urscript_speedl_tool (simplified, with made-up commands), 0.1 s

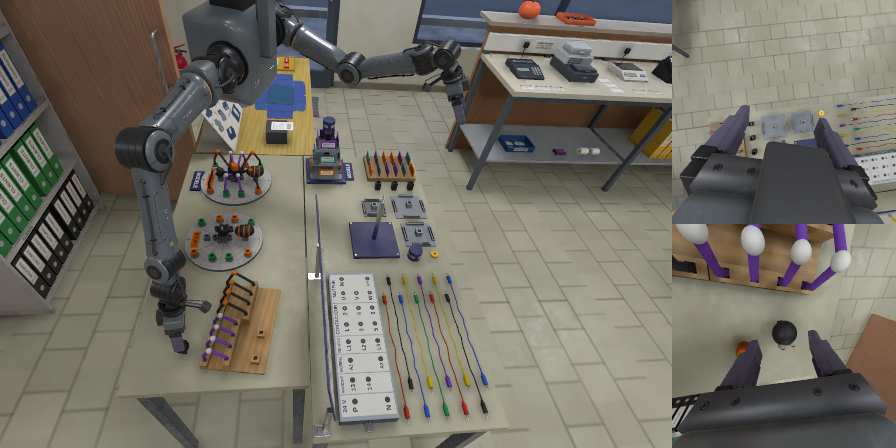R -378 1044 482, -3 98 -20, 27 -19 -95, 66. L 491 613 1147, 50 87 -6, -21 5 -98, 94. Base. Camera 1133, 6 73 68, 100 -8 0

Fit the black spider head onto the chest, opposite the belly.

right: speedl(in_tool([0.004, 0.003, 0.036, 0.00, 0.00, 0.00]), a=5)
right: rq_move(100)
left: speedl(in_tool([0.000, 0.000, 0.000, 0.00, 0.00, 0.00]), a=5)
left: rq_move(0)
set_base([0.000, 0.000, 0.00])
